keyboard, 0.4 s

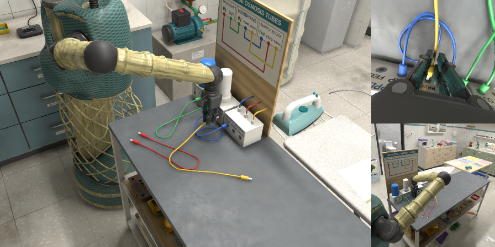R 116 1070 1248, 0 100 0, -50 0 87, 14. Camera 1122, 0 66 75, 100 -1 0

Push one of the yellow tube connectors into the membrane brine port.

> d10 w6 x14
